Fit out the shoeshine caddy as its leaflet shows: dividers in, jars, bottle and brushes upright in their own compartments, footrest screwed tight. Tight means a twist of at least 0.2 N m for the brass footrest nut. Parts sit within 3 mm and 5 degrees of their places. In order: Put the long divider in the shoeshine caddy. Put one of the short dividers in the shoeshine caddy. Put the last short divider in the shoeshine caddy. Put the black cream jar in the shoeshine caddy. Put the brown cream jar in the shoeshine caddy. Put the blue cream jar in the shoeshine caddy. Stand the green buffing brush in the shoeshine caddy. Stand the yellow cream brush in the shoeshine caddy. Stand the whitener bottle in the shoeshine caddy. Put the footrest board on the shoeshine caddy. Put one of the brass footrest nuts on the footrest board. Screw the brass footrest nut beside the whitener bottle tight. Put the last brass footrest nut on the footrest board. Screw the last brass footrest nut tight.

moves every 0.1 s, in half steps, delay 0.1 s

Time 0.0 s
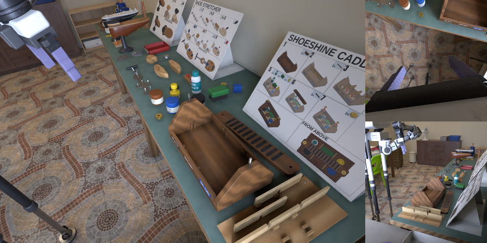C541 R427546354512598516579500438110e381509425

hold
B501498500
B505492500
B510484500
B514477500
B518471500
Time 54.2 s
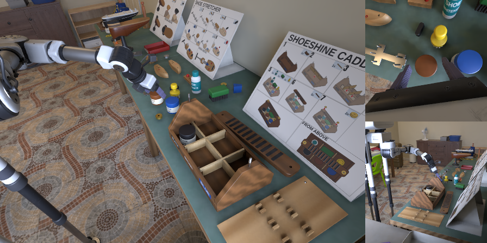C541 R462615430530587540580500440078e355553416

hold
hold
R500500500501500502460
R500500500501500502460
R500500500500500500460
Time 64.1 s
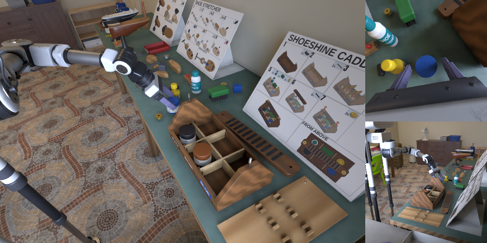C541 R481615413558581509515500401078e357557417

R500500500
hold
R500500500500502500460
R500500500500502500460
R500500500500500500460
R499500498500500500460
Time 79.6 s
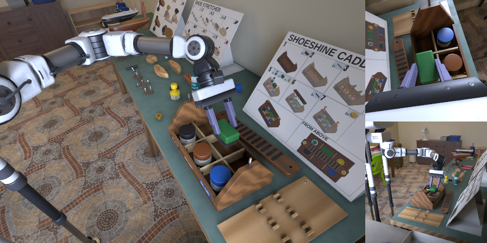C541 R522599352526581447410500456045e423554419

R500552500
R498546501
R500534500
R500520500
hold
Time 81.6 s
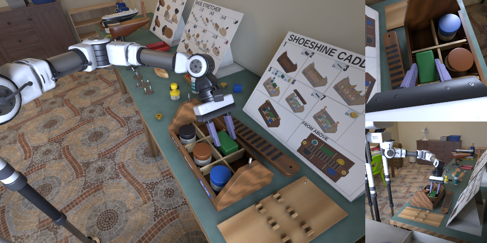C541 R522611352526581447410500456045e423561418

hold
hold
hold
R500498500
R500480500
R500456500
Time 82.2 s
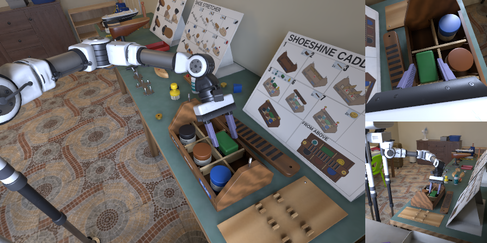C541 R522611352526581447410500456056e423561418

R500440500
R500434500
R500454500
R502480499
hold
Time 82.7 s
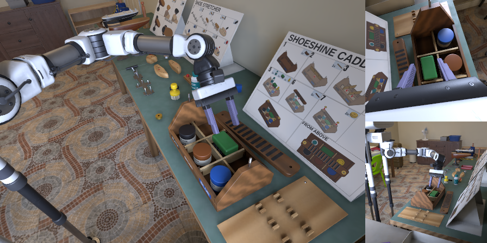C541 R522597352526581447410500456056e423554419

hold
R490490516500494500500
R479478535500486500500
R472464554499476498500
R467456564499472498500
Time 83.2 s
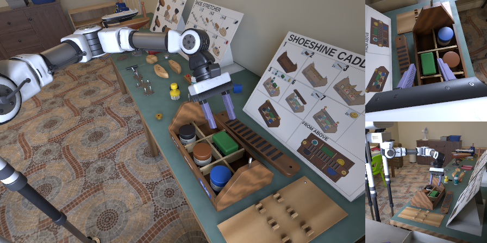C541 R519594357529581449413500450056e419552420

R460450571499468498500
R457448577499466498500
R455448581499464498500
R455452581499464498500
R455460581499464498500
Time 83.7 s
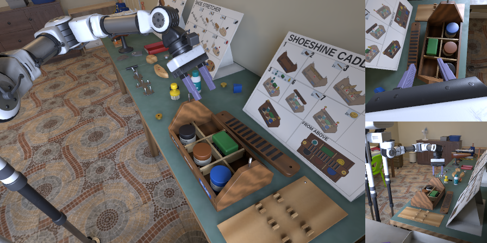C541 R509581377545580460433501426056e397545424

R455470581500464500500
R455484581500464500500
R454496582499464498500
R452512581499464498500
R451522582499464498500
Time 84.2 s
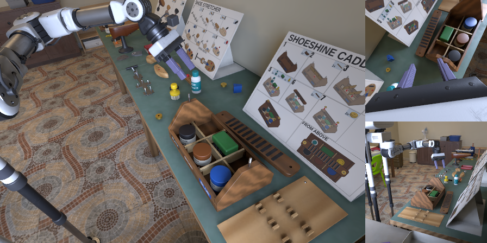C541 R497576398557579476461501408056e375540423

R452534583499464498500
R452542583500464497500
R452548583502464499500
R452548581500466500500
R454544574499468498500
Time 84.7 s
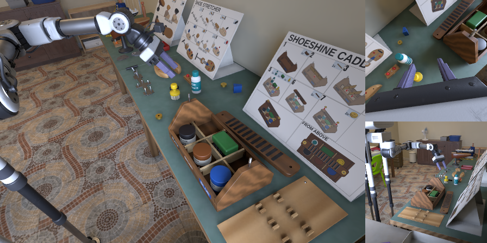C541 R484586420563578496493501400056e357542418

R459540567499472498500
R468532552500478500500
R478522536500484500500
R490510519502490499500
R495504507
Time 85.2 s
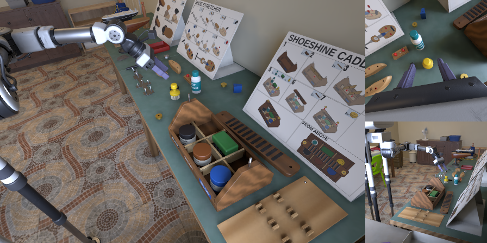C541 R475594434563577508513500401056e349546414

hold
hold
R506514501
R514532501
R520548502
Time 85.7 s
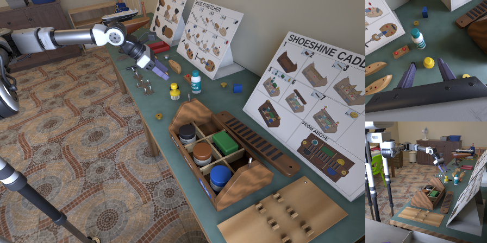C541 R476597435563577509514500401056e349546414

R523554502
R520552502
R518546500
R514536501
R510526502
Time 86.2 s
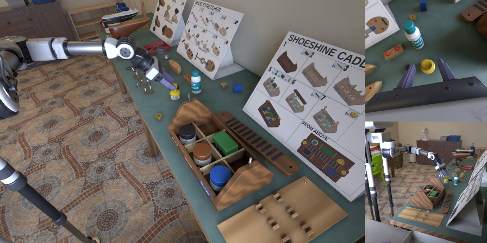C541 R481610435563577509514500401056e354553416

R506512501
hold
R500500500
hold
R500500500500500500460
R500500500500500500460
R500500500500500500460
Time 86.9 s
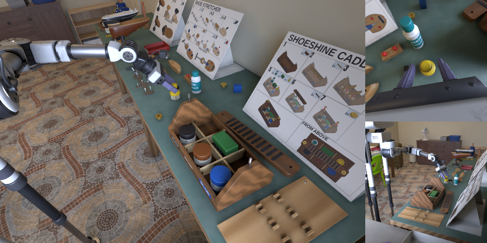C541 R482612436563577509514500401056e356555417

R500500500500500500460
R500500500500500500464
hold
R500496500
R500478500
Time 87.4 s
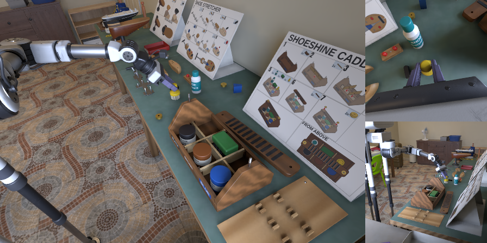C541 R482612436563577509514500401026e356555417

R500454500
R498428501
R500412500
R503400500500504500500
R505398496500508500500
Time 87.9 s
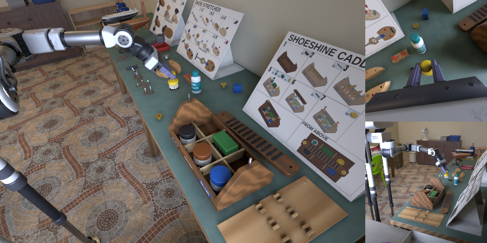C541 R482596435563577509514500401026e355548417

R520416474498510501500
R539440447499512498500
R557468427499514498500
R565488418500512500500
R565500413500512500500
